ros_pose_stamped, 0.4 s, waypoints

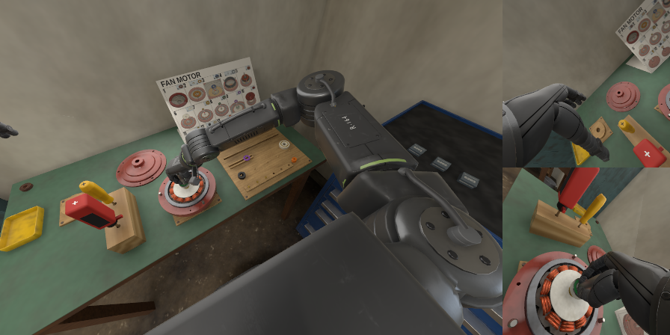R 482 31 94, 6 2 -100, 56 83 5, 6, tips 12 31 102, 19 48 103, 5 51 103, -8 36 47, -18 35 43. L 499 270 349, 0 0 -100, -100 0 0, 81, tips 13 10 103, 18 -89 104, 3 -90 105, -11 -90 102, -24 -88 86. Base. Camera 113 -33 564, 54 -27 -80, -46 -89 0
right_pose: {position: {x: 0.4819, y: 0.0310, z: 0.0939}, orientation: {x: 0.291, y: 0.956, z: 0.018, w: 0.024}}
right_gripper: {position: 0.0057}
right_thumb: {thumb_x: 0.0121, thumb_y: 0.0309, thumb_z: 0.1022}
right_index: {index_x: 0.0189, index_y: 0.0477, index_z: 0.1035}
right_middle: {middle_x: 0.0048, middle_y: 0.0507, middle_z: 0.1029}
right_ring: {ring_x: -0.0082, ring_y: 0.0362, ring_z: 0.0473}
right_little: {little_x: -0.0184, little_y: 0.0353, little_z: 0.0427}
left_pose: {position: {x: 0.4986, y: 0.2701, z: 0.3487}, orientation: {x: -0.707, y: 0.707, z: 0.000, w: 0.001}}
left_gripper: {position: 0.0806}
left_thumb: {thumb_x: 0.0127, thumb_y: 0.0103, thumb_z: 0.1033}
left_index: {index_x: 0.0177, index_y: -0.0891, index_z: 0.1042}
left_middle: {middle_x: 0.0033, middle_y: -0.0896, middle_z: 0.1052}
left_ring: {ring_x: -0.0105, ring_y: -0.0901, ring_z: 0.1021}
left_little: {little_x: -0.0237, little_y: -0.0879, little_z: 0.0857}
base: {forward: 0.0000, left: 0.0000, turn_left: 0.000}

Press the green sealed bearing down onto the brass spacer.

right_pose: {position: {x: 0.4831, y: 0.0288, z: 0.0744}, orientation: {x: 0.292, y: 0.956, z: 0.011, w: 0.019}}
right_gripper: {position: 0.0000}
right_thumb: {thumb_x: 0.0152, thumb_y: 0.0474, thumb_z: 0.0962}
right_index: {index_x: 0.0185, index_y: 0.0432, index_z: 0.1019}
right_middle: {middle_x: 0.0048, middle_y: 0.0437, middle_z: 0.1010}
right_ring: {ring_x: -0.0082, ring_y: 0.0363, ring_z: 0.0472}
right_little: {little_x: -0.0181, little_y: 0.0354, little_z: 0.0426}
left_pose: {position: {x: 0.5016, y: 0.2704, z: 0.3476}, orientation: {x: -0.707, y: 0.707, z: 0.001, w: 0.000}}
